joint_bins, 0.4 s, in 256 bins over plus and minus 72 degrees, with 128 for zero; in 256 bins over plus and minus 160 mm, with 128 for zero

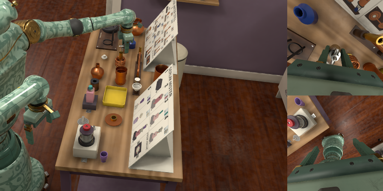R joints 127 38 -99 123 -102 103 -129, 401 -129 1000, 0 0 -100, 0 -100 0, 110. L joints 35 65 11 49 90 -120 -139, 376 739 828, 1 2 -100, 66 -75 -1, 36. Torso joints 239. Base. Camera 1005 -924 2066, -21 72 -66, 92 37 11

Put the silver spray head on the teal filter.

128 128 128 128 128 128 128 255 77 141 163 175 174 102 220 61 128 128 128 128
